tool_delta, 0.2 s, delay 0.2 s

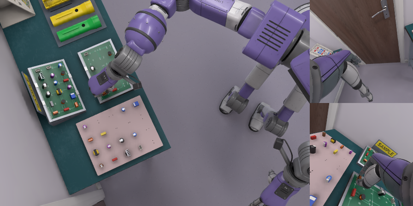R -161 1215 292, -4 100 -2, -91 -4 -41, 4, tips 15 33 125, 16 59 126, 7 44 65, -10 42 58. L 327 1027 -41, 1 100 0, 53 0 85, 96, tips 15 12 123, 21 -106 124, 4 -106 125, -13 -107 122. Base. Camera 2048, 2 98 21, 100 -2 0

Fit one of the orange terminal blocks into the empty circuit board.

R500499507500500500496t501510497i502491497m500500501r500500501 L500500500 B500500500
